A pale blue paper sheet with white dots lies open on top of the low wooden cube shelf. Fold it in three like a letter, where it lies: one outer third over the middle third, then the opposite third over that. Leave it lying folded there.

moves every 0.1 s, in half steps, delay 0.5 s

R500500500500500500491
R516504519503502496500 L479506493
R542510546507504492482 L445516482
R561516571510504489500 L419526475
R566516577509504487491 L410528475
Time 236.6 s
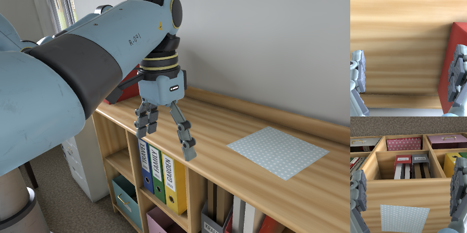C525 R491558345500600499435501576104e456515276 L434557494500600500434500575104e377526444

R569518578508506485500 L411526472
R569518578510506484488 L410522470
R568518576510506484500 L412522469
R568516576510504484488 L411522472
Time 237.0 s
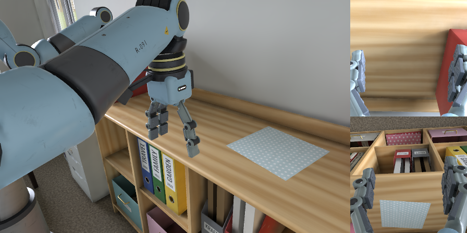C525 R497560351503600503436500577086e454519281 L427559491500600500434500575104e373528443

R568516576511504486500 L411524472
R568516576511506486488 L411524472
R568516576511506486500 L433518477
R568516576510506484488 L465510488
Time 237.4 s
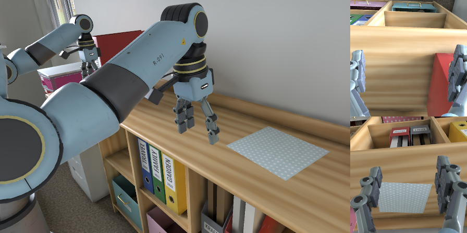C525 R510564366512599508438501579068e453530302 L410564486501600501434500575104e354534439

R569516578510506484500
R570518577511506486489
R570516575511504486500
R567516574510504484488
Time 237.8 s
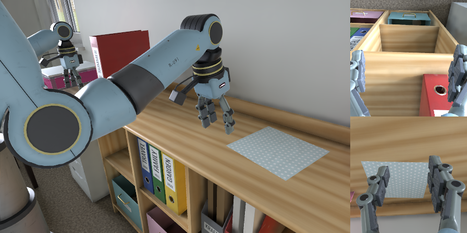C525 R524568381521597514441501581050e455532319 L392569480500600501433500575104e332534436

R568516576510506484500
R568516576511506486500
R552510557510504489500
R525502528
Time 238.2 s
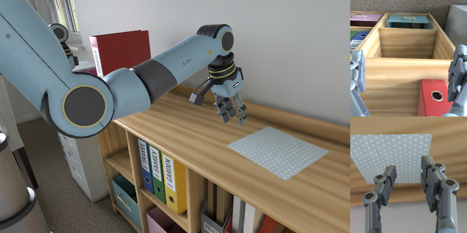C525 R538572397530594519444501583033e459530334 L390570480500600500434500575104e326533436

R504498505
hold
hold
hold
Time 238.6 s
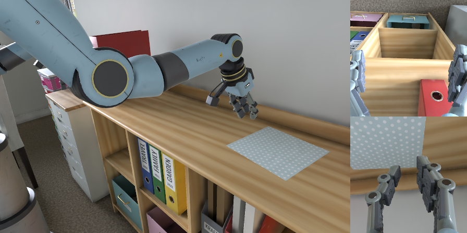C525 R551575412539589524447500585024e465523347 L390570480500600500434500575104e326533436

L500500500
L500504500
Re500510500 L500508500e500510500
R500498500e500516500 L500512500e498516501
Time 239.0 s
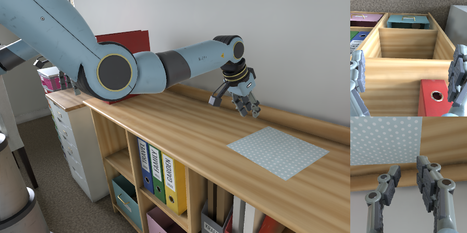C525 R553575414540588525447500585024e467522350 L390570480500600500434500575104e326533436

Re502520499 L498514501e499518503
Re502520499 L498516501e498518501
Re502522499 L499522498e500522500
Re502526499 L499526498e500526500
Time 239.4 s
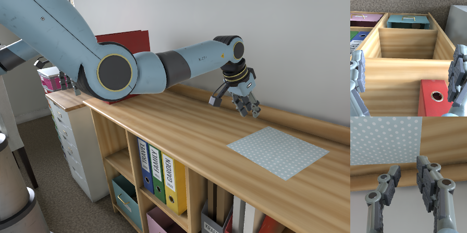C525 R553575414541588525447500585024e467522350 L390570480500600500434500575104e326533436

Re502528499 L500528500e500530500
Re503532501 L500530500e500532500
R500498500e504534500 L500534500e500534500
Re504536500 L499536498e500538500
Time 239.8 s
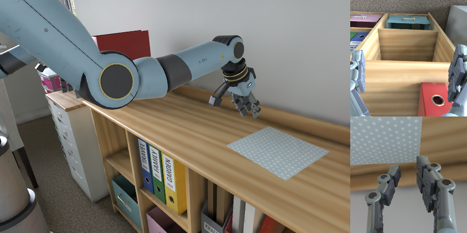C525 R553575414541588525447500585024e467525350 L390574480500600500434500575104e326537437

Re505538502 L500538500e498540501
Re506538504 L500540500e499542503
R500498500e508540503 L500542500e499542503
Re509540505 L500544500e498544501
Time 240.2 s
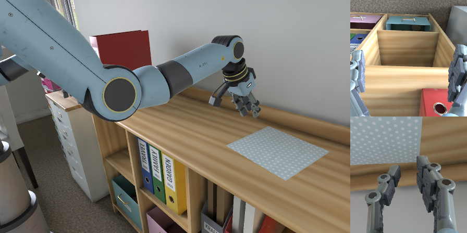C525 R553575414541588525447500585024e467531349 L390580480500600500434500575104e326543437

Re509540505 L500546500e500546500
Re510540506 L500548500e500546500
Re510540506 L499548498e500546500
Re512538506 L499548498e498546501
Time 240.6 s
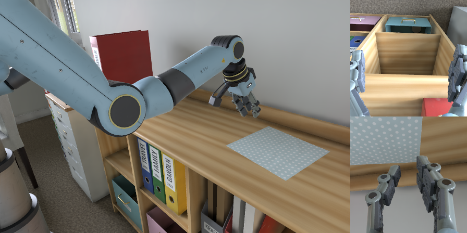C525 R553575414541588525447500585024e468538350 L390588480500600500433500575104e326550437

Re512538507 L500548500e498546501
Re512538507 L500550500e498546501
Re512538507 L500550500e500546500
Re513536509 L497550499e498546501
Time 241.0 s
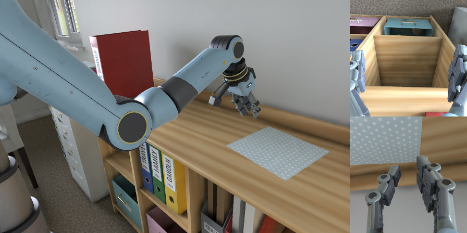C525 R553575414541588525447500585023e470546350 L390598480500600500434500575104e326560437

R497500499e513536509 L499548498e498546501
Re514536511 L500544500e499546503
Re516534510 L500544500e499546503
Re517534512 L500544500e499544503
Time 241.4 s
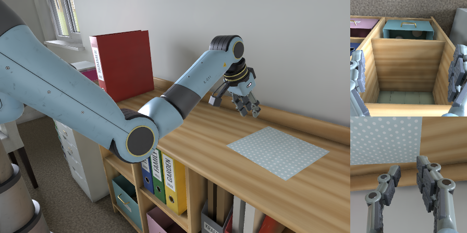C525 R553575414541588525447500585024e473554352 L390608480500600500433500575104e326569437

Re517532512 L499544498e499544503
Re517532512 L500542500e500544504
Re518532514 L498540501e498544505
Re518532514 L500538500e499544507
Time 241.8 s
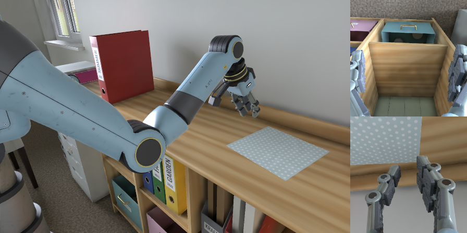C525 R553575414541588525447500585024e476562353 L390618480500600500433500575104e325578437

R500500500e518530514 L499534498e497542508
Re517526512 L500532500e498536505
Re513520509 L500530500e499530503
R500500500e511516508 L500526500e499526503
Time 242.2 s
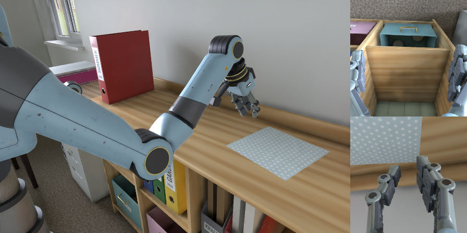C525 R553575414541588525447500585024e479568356 L390627480500600500434500575104e325587437

Re508516507 L499524498e498522501
Re508514507 L500520500e499520503
L500516500e499516503
L500512500e499512503
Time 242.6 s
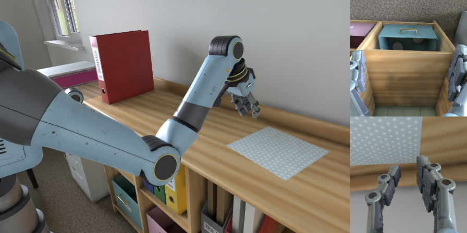C525 R553575414541588525447500585024e483574358 L390633480500600500433500575104e324596439

R499502498 L500510500e500510500
hold
hold
hold
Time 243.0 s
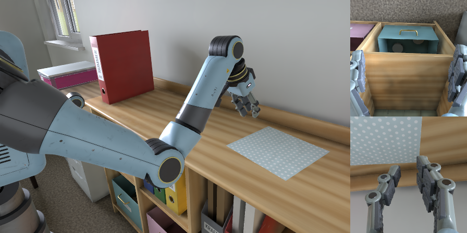C525 R553575414541588525448500585024e485577360 L390638480500600500433500575104e324600439

R500500500
hold
hold
hold
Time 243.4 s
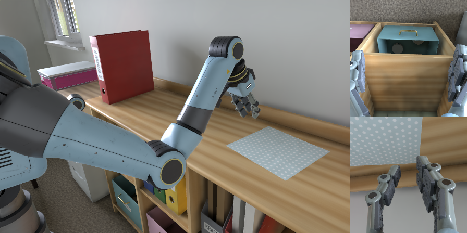C525 R553575414541588525448500585024e486579360 L390640480500600500433500575104e324602439

R497518504493498508500
R495538507486498518500
R493550508484498523500
R490550507485500525500
R492546506485500525500
R493544508486500522500
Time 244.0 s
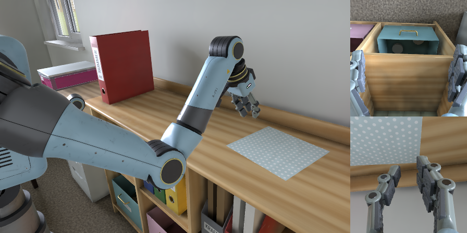C525 R553575414541588525448500585024e486579360 L390640480500600500433500575104e324602439

R495528504491500513500
hold
hold
hold
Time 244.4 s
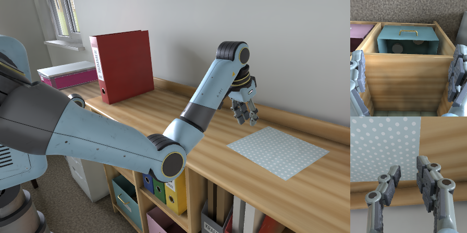C525 R552584415527595517446500584024e486576364 L390640480500600500433500575104e324602439

hold
R504512503494500510500
R507522505487500520500
R511528508483500524500
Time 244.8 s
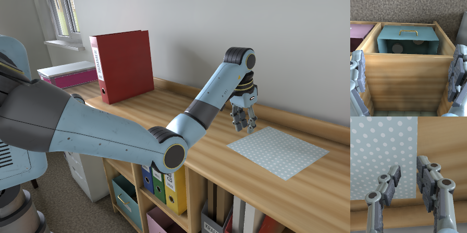C525 R551590416517598510446500584024e487573366 L390640480500600500433500575104e324602439

R507526505485500520500
R504524503491500513500
R500524500
R500522500
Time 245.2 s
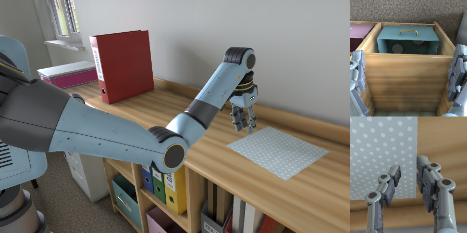C525 R551591416515598509446500584024e487572367 L390640480500600500433500575104e324602439

R500518500
R500510500
R500510500500500500497
R500510500500500500508
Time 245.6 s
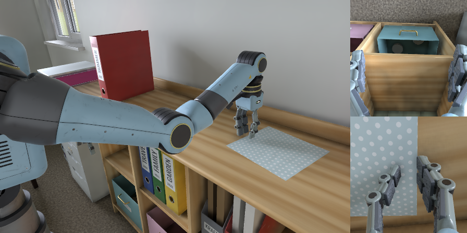C525 R552596417501600499446501584024e491563372 L390640480500600500433500575104e324602439

L500500500
hold
hold
hold
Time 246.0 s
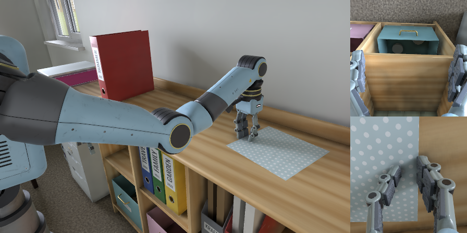C525 R552599417501600499446501584023e491564371 L390640480500600500433500575104e324602439

R501508497501500502495
R502510495501500502490
R504510494
R502510495500498500492
R502510495
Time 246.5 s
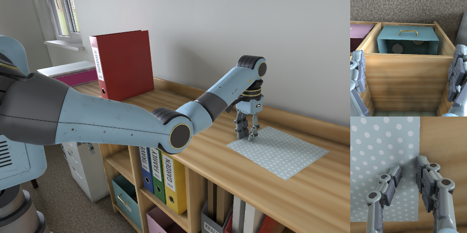C525 R552599417501600499446502584022e491564372 L390640480500600500433500575104e324602439

R502510495
R503510492501500502495
R505510491
hold
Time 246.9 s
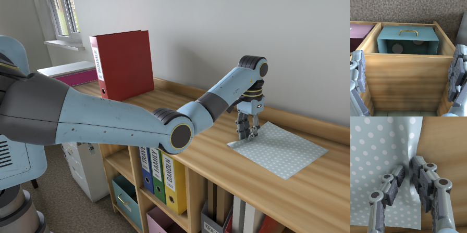C525 R553599417501600499446501584012e491564371 L390640480500600500433500575104e324602439

L500500500
hold
hold
hold
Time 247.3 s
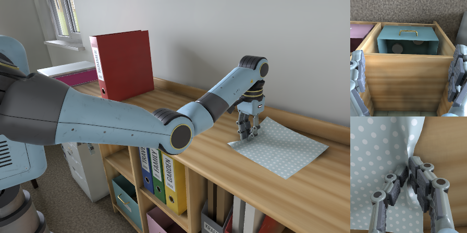C525 R553599416501600499446501584002e492564371 L390640480500600500433500575104e324602439

R500510496500500500500
R500510496506500504500
R502508495513500509500
R502508495517500512500
R502506495520500513500 L502500499
R500508496524500517500
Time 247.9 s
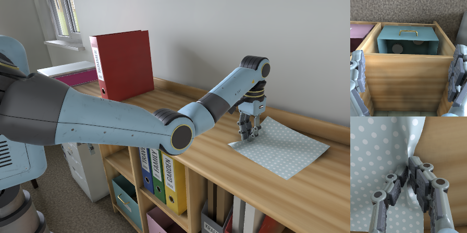C525 R554599416501600499446501584002e492564370 L390640480501600500434500575104e324602439

R502508495530500521500
R502508495534500524500
R500508496535500523500
R500508496535500523500
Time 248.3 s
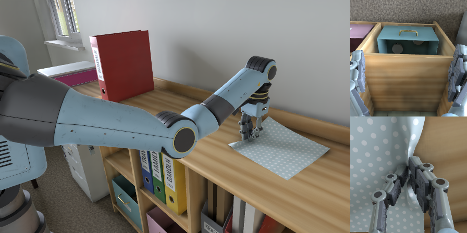C525 R554599415495600508446491584002e494564367 L390640480501600500433500575104e324602439

R500508496535500523500
R500508496534500524500
R500508496534500524500
R500508496533500522500
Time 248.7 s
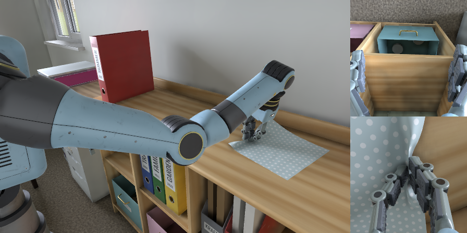C525 R554599415482594528449467579002e498564360 L390640480501600500433500575104e324602439

R500508496532500520510
R498504501520500515508
R495498504508500507521
R493488508
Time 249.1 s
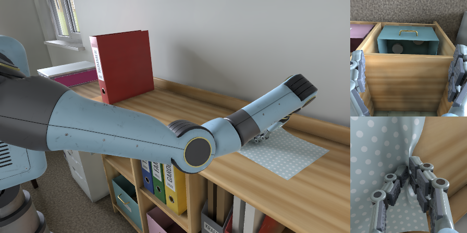C525 R555598414469581549456442568003e501563352 L390640480501600500433500575104e324602439

R493484508499500498518
R494482510487500491500
R492476511474500484508
R491466513468500480500
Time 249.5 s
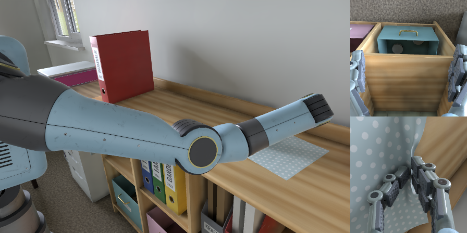C525 R555599414460567563464426556009e503560348 L390640480500600500433500575104e324602439

R490464511467500478514
R490462516467500478500
R492462515467500478522
R507462505468502475500
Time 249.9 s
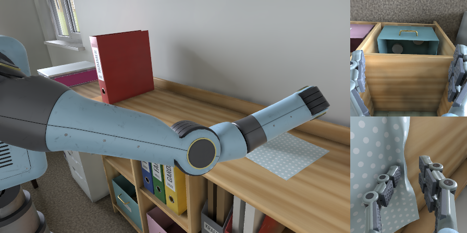C525 R554595416463572559461430560033e503562349 L390640480500600500433500575104e324602439

R524472495469502473527
R535490490466502476500
R535508490464500484523
R528528484464498486500
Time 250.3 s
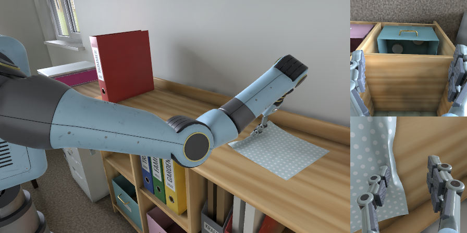C525 R552588418475588541453452574053e500562356 L390640480500600500433500575104e324602439

R518538482471498485500
R508532485483500488500
R502514495493500495500
hold
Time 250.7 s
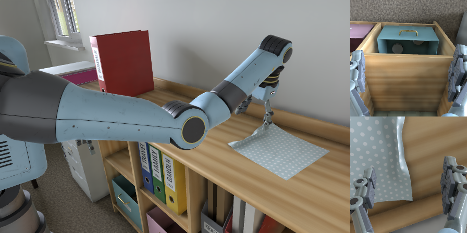C525 R557584417491598519448479583086e499557365 L390640480500600500433500575104e324602439

hold
hold
R499522498
R499542498500498500497
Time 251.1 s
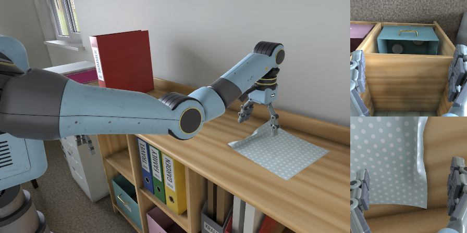C525 R560590415498600503446497584098e497554370 L390640480500600500433500575104e324602439

R501550497
R501540497502498499496
R501528497
R501518497500500500490
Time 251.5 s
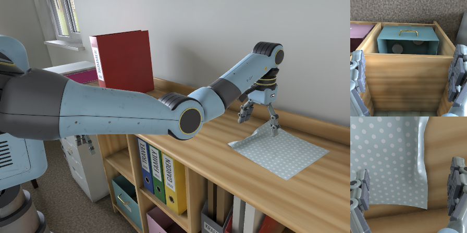C525 R560590415498600502446497584098e497554370 L390640480500600500433500575104e324602439

R505508496
R504504494500500500485
R505504491
R504504489501500502489
